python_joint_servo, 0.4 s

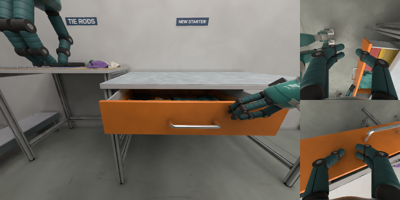R joints 30 101 -24 128 59 -27 -28, 479 -299 88, 53 35 -77, -12 93 34, 26, tips 0 -22 146, 12 21 147, -12 22 146. L joints 117 82 -63 128 -72 95 77, 404 199 261, 0 0 -100, 100 3 0, 27, tips 0 23 145, 12 -22 147, -12 -21 147. Torso joints 332. Base. Head 0 20. Camera 182 0 250, 94 0 -34, 0 -100 0
right.servo_j([0.519, 1.759, -0.427, 2.238, 1.031, -0.470, -0.492])
right.gripper.move(0.026)
right.move_thumb(0.000, -0.022, 0.146)
right.move_index(0.012, 0.021, 0.147)
right.move_middle(-0.012, 0.022, 0.146)
left.servo_j([2.041, 1.429, -1.107, 2.232, -1.249, 1.664, 1.342])
left.gripper.move(0.027)
left.move_thumb(0.000, 0.023, 0.145)
left.move_index(0.012, -0.022, 0.147)
left.move_middle(-0.012, -0.021, 0.147)
torso.move(0.332)
base.move(0.000, 0.000, 0.000)
head.move(0.001, 0.349)

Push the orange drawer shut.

right.servo_j([0.605, 1.635, -0.434, 2.199, 0.937, -0.605, -0.486])
right.gripper.move(0.027)
right.move_index(0.012, 0.022, 0.147)
right.move_middle(-0.012, 0.022, 0.147)
left.servo_j([2.041, 1.429, -1.107, 2.230, -1.249, 1.664, 1.341])
left.move_thumb(0.000, 0.023, 0.146)
head.move(0.001, 0.348)
